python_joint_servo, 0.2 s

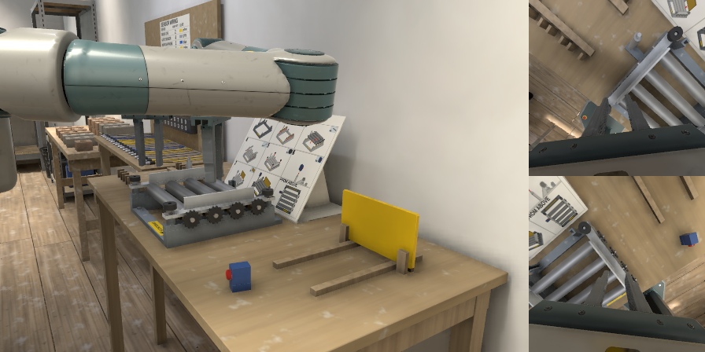R joints 86 38 -79 122 -89 99 139, 504 -150 150, 1 0 -100, -82 -57 -1, 38. L joints 95 37 -93 123 -87 88 -55, 495 137 134, 0 0 -100, 64 -77 0, 38. Torso joints 678. Base. Camera -27 -907 375, 65 72 -24, 74 -67 1
right.servo_j([1.505, 0.662, -1.378, 2.127, -1.552, 1.725, 2.424])
right.gripper.move(0.038)
left.servo_j([1.657, 0.641, -1.615, 2.142, -1.517, 1.541, -0.953])
left.gripper.move(0.038)
torso.move(0.678)
base.move(0.000, 0.000, 0.000)

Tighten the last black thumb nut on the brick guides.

right.servo_j([1.483, 0.656, -1.378, 2.273, -1.539, 1.720, 2.365])
left.servo_j([1.652, 0.673, -1.614, 2.269, -1.512, 1.537, -0.692])
